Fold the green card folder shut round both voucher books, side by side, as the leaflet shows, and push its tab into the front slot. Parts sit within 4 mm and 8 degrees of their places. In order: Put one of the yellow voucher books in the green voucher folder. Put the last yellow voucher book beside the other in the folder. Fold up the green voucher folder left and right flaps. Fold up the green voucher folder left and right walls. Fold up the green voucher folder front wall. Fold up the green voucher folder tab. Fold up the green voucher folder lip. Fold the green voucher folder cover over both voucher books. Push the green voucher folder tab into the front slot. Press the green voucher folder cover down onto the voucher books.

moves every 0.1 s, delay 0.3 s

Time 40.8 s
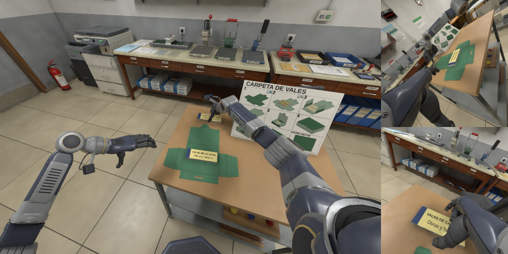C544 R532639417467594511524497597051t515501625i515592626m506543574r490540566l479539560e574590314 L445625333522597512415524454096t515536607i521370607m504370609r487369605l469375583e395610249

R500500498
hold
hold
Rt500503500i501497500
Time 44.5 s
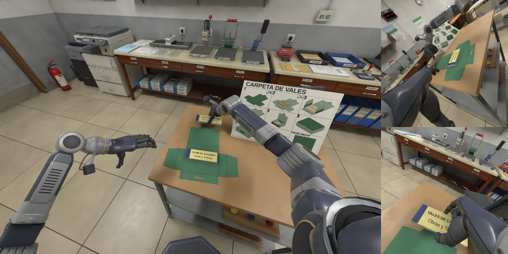C544 R527630397467594507517499598033t515513624i515577625m506545563r490543556l478542551e588595304 L445625333522597512415524454096t515536607i521370607m504370609r487369605l469375583e395611249

R489501449e507517478
R489501449e505516479
R488501448e504515479
R488501448e502515480
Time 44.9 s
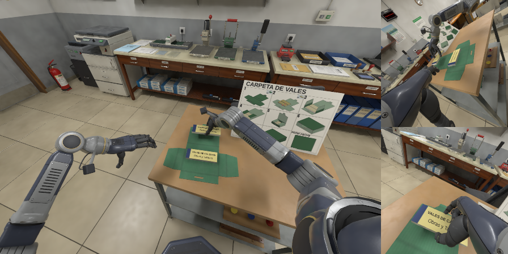C544 R521630372467594507517499599033t515513624i515577625m506545563r490543556l478542551e593603293 L445625333522597512415525454096t515536607i521370607m504370609r487369605l469375583e395611249

R489502449e500515480
R489503451e499514481
R490504453e498513482
R492508460e499512482
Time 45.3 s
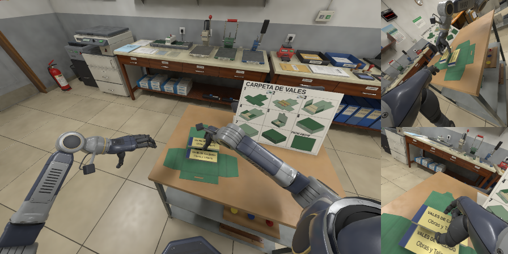C544 R517631352466594507517499599033t515513624i514577625m506545563r490543556l478542551e594610284 L445625333522597512415524454096t515536607i521370607m504370609r487369605l469375583e395611249

R494511468e499509483
R496510478e500506487
R498508487e501503492
R499504494
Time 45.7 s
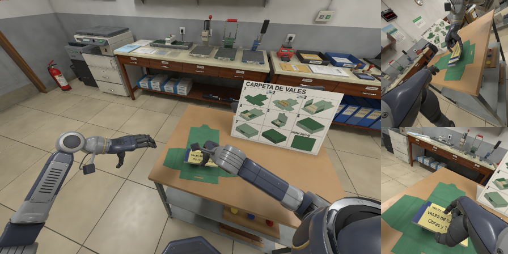C544 R513634332466594507517499599033t515513624i514577625m506545563r490543556l478542551e594616275 L445625334522597512415525454096t515536607i521370607m504370609r487369605l469375583e395610249

hold
hold
hold
R501501499
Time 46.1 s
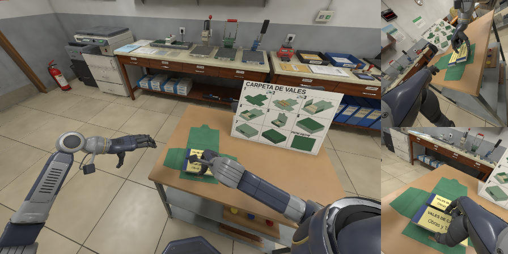C544 R512636329467594506517499599033t515513624i515577625m506545563r490543556l478542551e594616273 L445625334522597512415524454096t515536607i521370607m504370609r487369605l469375583e395611249

R501503498
R500504498
R500505497
R500506497
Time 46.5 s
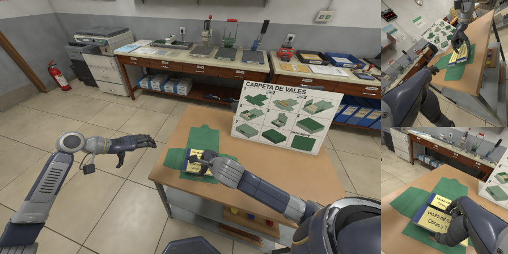C544 R512637329467594506517500599033t515513624i514577625m506545563r490543556l478542551e594616273 L445625334522597512415524454096t515536607i521370607m504370609r487369605l469375583e395611249

R500505499
R501504499
R501502499
hold
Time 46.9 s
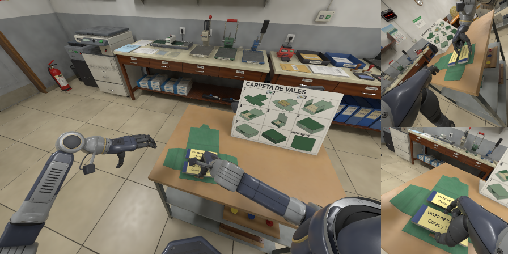C544 R512640328467594506517500599033t515513624i514577625m506545563r490543556l478542551e595617271 L445625334522597512415524454096t515536607i521370607m504370609r487369605l469375583e395611249

hold
Rt500512499i501488499
Rt500499500i500499500
Rt500499500i500501500
Rt500498500i500502500
Rt500497500i500503500
Rt500495500i500506500m500499503r500499502l500499501
Rt500497500m500500506r500496504l501498505
Rt500499500m500500506r500499505l500499504
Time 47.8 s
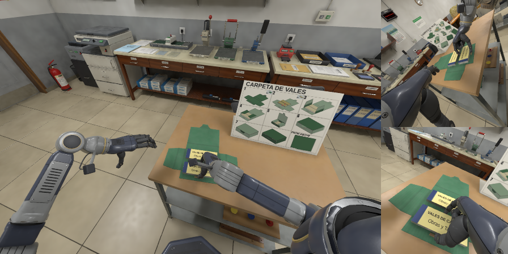C544 R512640328467594506517500599037t515510624i514580625m506545563r490543556l478542551e595617271 L445625334522597512415524454096t515536607i521370607m504370609r487369605l469375583e395611249

Rt501501500i501501500m500500506r500499503l501498504
Rm500500505r500501504l500499504
R500499499502500499500t500501500m500500504l501499504
R500498498505500497500r500501503
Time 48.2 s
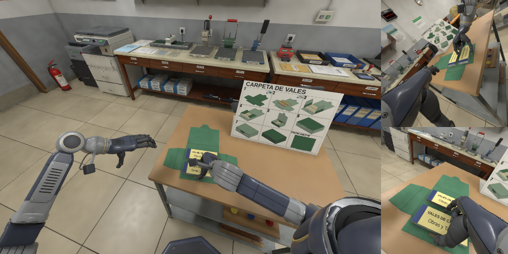C544 R512640328467594506517500599043t515507625i514585625m506544569r490541560l478540555e595617271 L445625334522597512415524454096t515536607i521370607m504370609r487369605l469375583e395611249

R499496497509500495500r500500502
R498495497512500493500m500500501l500500501
R498495496513501492500r500499501
R499496496513502491500r500499501
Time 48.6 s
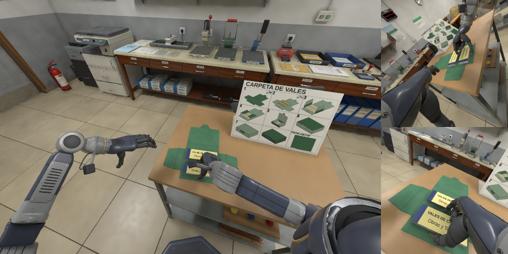C544 R512640328471595513516491598042t515508624i515585625m506544574r490541564l479539559e595617271 L445625334522597512415524454096t515536607i521370607m504370609r487369605l469375583e395611249

R499496497513502492500
R499496498513501493500
R500497500511501494500
R500498503507501496500
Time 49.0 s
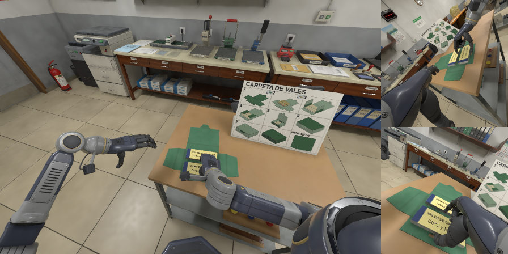C544 R512637328483593533516470594042t515508624i515585625m506544574r490540566l479539560e592618274 L445625334522597512415524454096t515536607i521370607m504370609r487369605l469375583e395611249

R501499506504500498500
R502499508503500499500
R502500507
R501500504501500500500
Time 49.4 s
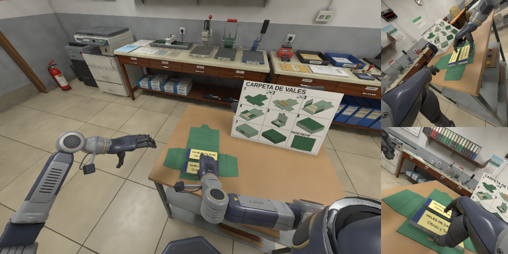C544 R512636329489590543515459590042t515508624i515585625m506544574r490540566l479539560e591617276 L445625334522597512415524454096t515536607i521370607m504370609r487369605l469375583e395611249

R501500502501500500500
R501500501
hold
Rt500501500
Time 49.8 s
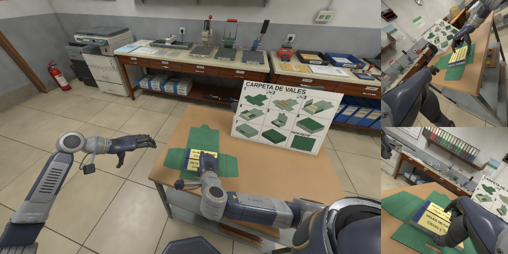C544 R512636332490589545514456589042t515508624i515585625m506544574r490540566l479539560e591617277 L445625334522597512415525454096t515536607i521370607m504370609r487369605l469375583e395611249

hold
Re501494511
Re503485525
Re503478533
Re501474535
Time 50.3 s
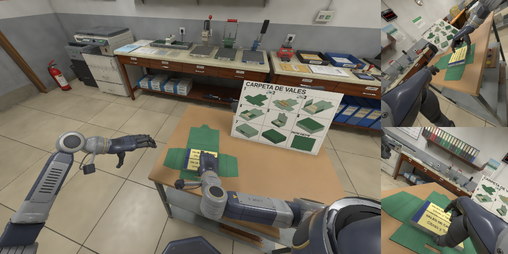C544 R512636332490589545514456589042t515508624i515585625m506544574r490540566l479539560e591616278 L445625334522597512415525454096t515536607i521370607m504370609r487369605l469375583e395611249

Re498473534
Re495472533
Re493471531
R500499499e492476525
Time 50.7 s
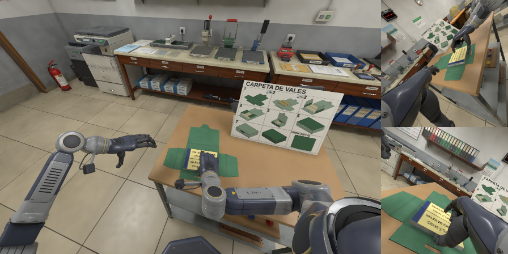C544 R512636332490588546514456589041t515509624i515585625m506544574r490540566l479539560e592605293 L445625334522597512415524454096t515536607i521370607m504370609r487369605l469375583e395610249

R500497498e495487513
R501492496e499495504
R503484496e502495502 L501499499
R504479497500498499500
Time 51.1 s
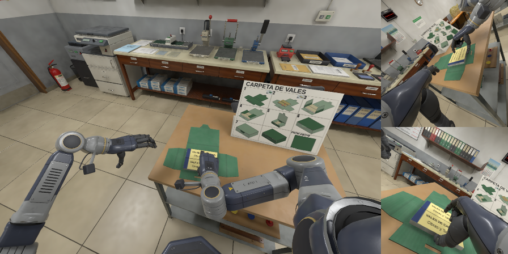C544 R512636332490588546514456589041t515509624i515585625m506544574r490540566l479539560e589595303 L445625333522597512415524454096t515536607i521370607m504370609r487369605l469375583e395610249

R506478499500495499500
R507482502500491498500
R506489505500487497500
R506496505499484497500
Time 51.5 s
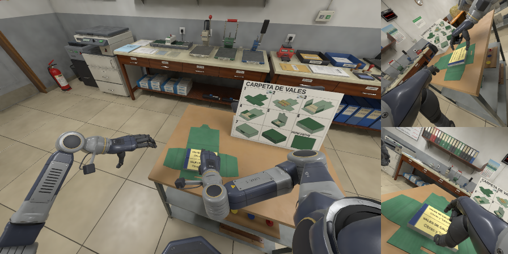C544 R513629331489589545512456589041t515509624i515585625m506544574r490540566l479539560e592591304 L445625334522597512415525454096t515536607i521370607m504370609r487369605l469375583e395610249

R506499505498483497500e530460487
R506500506499482497500e526457486
R505500506499482497500e523458485
R505500506499482497500e517460485
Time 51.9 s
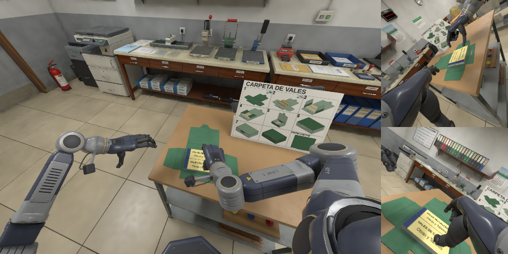C544 R516625333484590542491457590041t515509624i515585625m506544574r490540566l479539560e604576300 L445625334522597512415525454096t515536607i521370607m504370609r487369605l469375583e395610249

R505500506499483497500
R506500506499483497500
R506499507499482497500
R505499507499482497500
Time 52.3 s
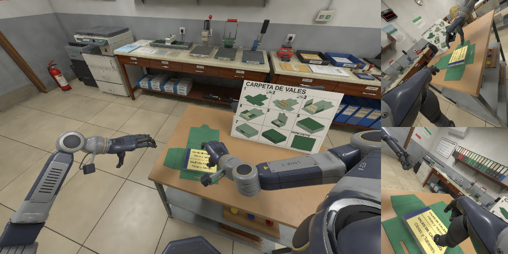C544 R518625336479591535465459584041t515509624i515585625m506544574r490540566l479539560e612559294 L445625334522597512415524454096t515536607i521370607m504370609r487369605l469375583e395611249

R504500506498482497500
R505500506498483497500
R505499506499483497500
R504499506499482497500
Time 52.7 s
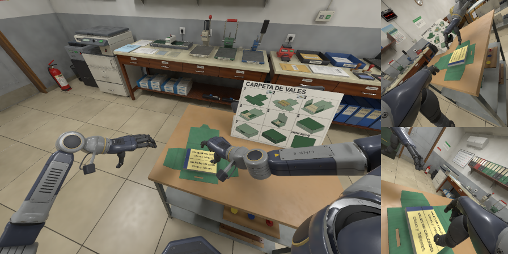C544 R520626340475593526439464570041t515509624i515585625m506544574r490540566l479539560e614548289 L445625334522597512415524454096t515536607i521370607m504370609r487369605l469375583e395611249

R504500506499482497500
R504500506499482497500
R504500506499483497500e498503505
R505500505499483497500
